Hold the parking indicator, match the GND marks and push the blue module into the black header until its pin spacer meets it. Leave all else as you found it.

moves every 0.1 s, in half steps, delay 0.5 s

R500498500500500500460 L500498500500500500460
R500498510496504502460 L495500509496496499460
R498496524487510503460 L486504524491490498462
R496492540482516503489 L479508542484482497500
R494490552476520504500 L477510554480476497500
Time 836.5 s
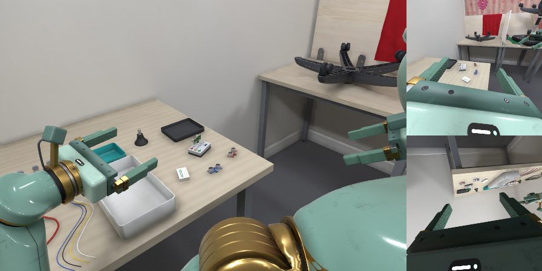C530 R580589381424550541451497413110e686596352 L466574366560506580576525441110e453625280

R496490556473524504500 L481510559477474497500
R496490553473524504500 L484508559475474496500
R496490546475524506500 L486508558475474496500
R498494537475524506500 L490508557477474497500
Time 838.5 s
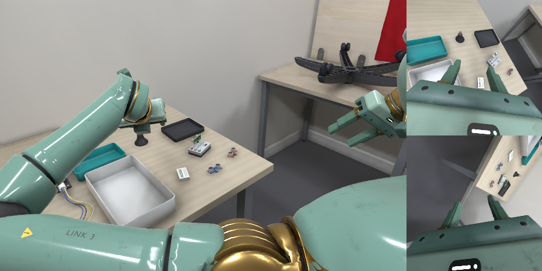C530 R583591396445574538419442496060e678579362 L464587411499565576599492508061e434567307

R504502514473522504500
R504502514473524504500
R502500510479520504500
R501500506487512503500
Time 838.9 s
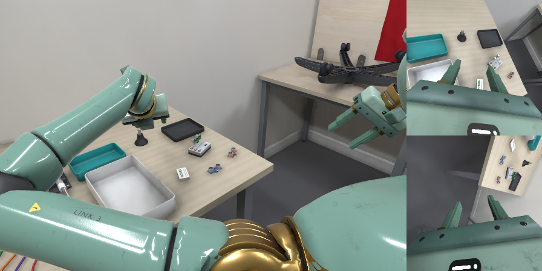C530 R585592398448580530424441526060e678576363 L464588415495569572599491515061e435560312

R500500503493504502500
hold
R501498498500500500500
hold
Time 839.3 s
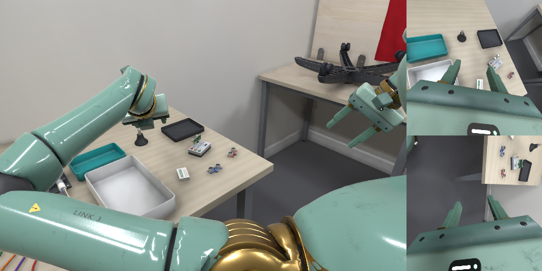C530 R585593401450583523433445550060e676574364 L464588415495569572599491515061e435561312

hold
hold
hold
hold
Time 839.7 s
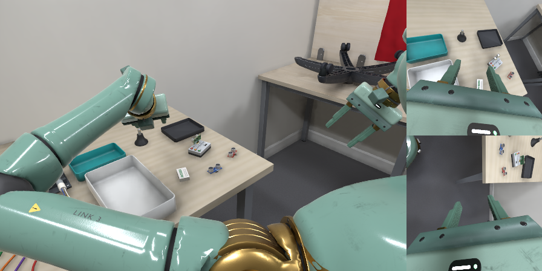C530 R585593402450584521435447554060e675573364 L464588415495569572599491515061e435561312

hold
R500498497
R500496497
Re498508506 L500496497e500510503
Re500514510 Le499522504
Re500512513 Le499530507
R501496498e500510513 Le500530510
Re499512514 Le500532510
Re497514516 L501496496e500534510
Re497514516 Le500534513
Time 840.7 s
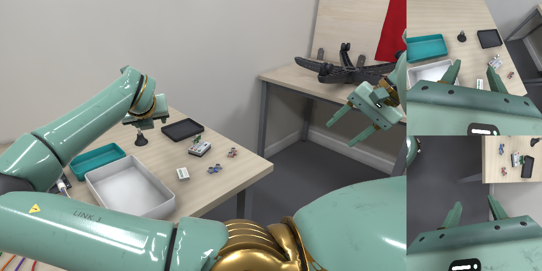C530 R585593401450584521435447554060e675573364 L464587415495569572599491514061e435561312

Re499512514 L501498498e502530514
R501500498e499512514 Le502530514
Re497514516 L501500498e502530514
R500500500e497512513 Le502524514
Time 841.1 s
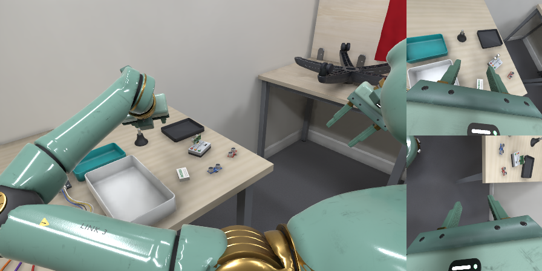C530 R585593401450584521435447555060e675576367 L464587415495569572599492514061e435568313

Re497508510 Le501516511
R500498497 L501498498
L501502498498500499500
hold
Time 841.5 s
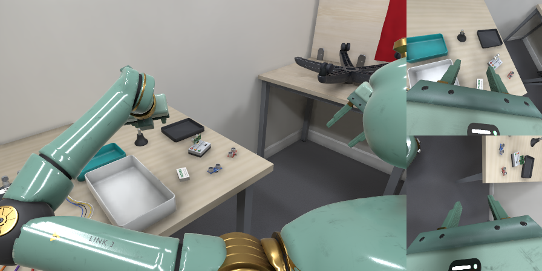C530 R585593401450584521435447555060e675579371 L464587414495569572599492514061e435575316

hold
hold
hold
R489502501496508502500 L523514503496494499500
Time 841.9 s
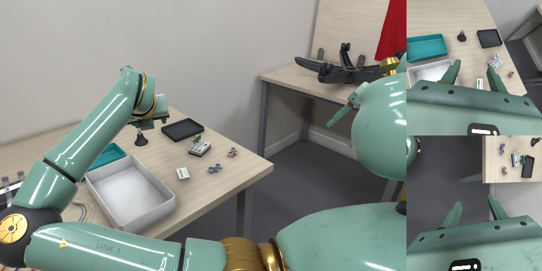C530 R585593402450584521435447555060e674581373 L464587415495569572599492514061e435579318

R478506502491518505500 L549530506488486498500
R467508506487524507500 L573540508483480496500
R461506507484528507500 L586542508481478495500
R455504508482530509500 L591544509480478497500e549434570
R454506506482530509500 L592544510480478497500e558442578
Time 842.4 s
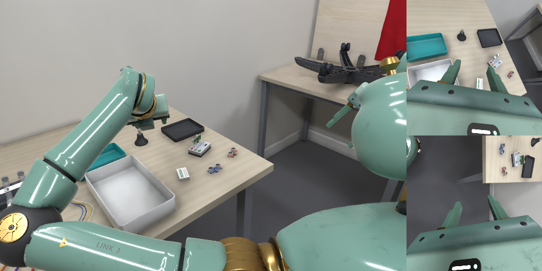C530 R585593402449584521435447555060e674581373 L464588415496569572599491514061e435579318

R453504508482530509500 L591550509478478495500e566452581
R451504507482530509500 L585556506478478495500e567468582
R451502507482530509500 L569562507478476495500e561482574
R451502507482530509500 L553566504479476494500
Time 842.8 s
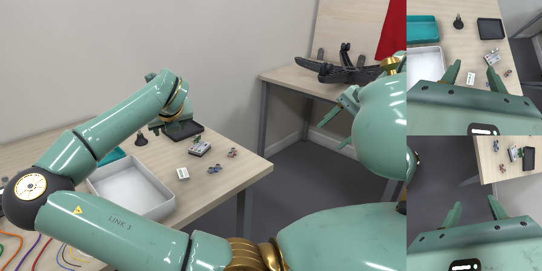C530 R579595403450584522448450569060e670579375 L478596416488578562595492528061e441567327

R454506506482530509500 L529550503484484495500
R457506506484530510500 L508528499490492497500
R458506505484530510500 L501510498
R459508506482530509500
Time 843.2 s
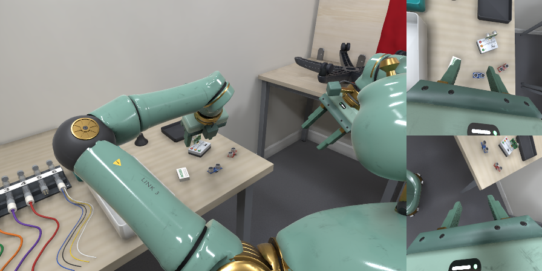C530 R568596405449583522468458585060e662577378 L497607418481587545589496546061e455556344

R462512506482528509500
R466512504482528509500 L498500499
R473516504482530509500
R478518502482530509500
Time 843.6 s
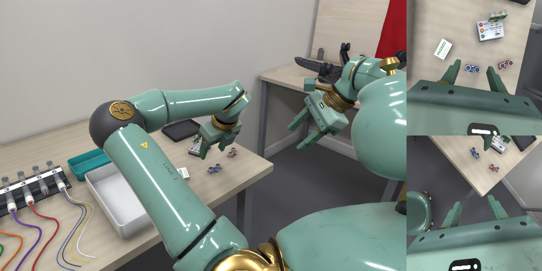C530 R558597407449583523492469595060e654574380 L504618419478592531582500557061e463556354

R483522502484530510500
R489524501485528509500
R496518499488520506500
R500510497492512504500
